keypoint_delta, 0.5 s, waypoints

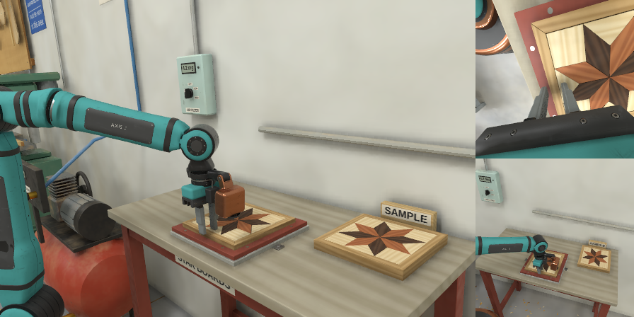R -105 392 938, 0 100 0, 75 0 66, 26. Camera 1291, -2 22 97, 100 7 0

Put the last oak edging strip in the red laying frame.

R503470509500500501500500501
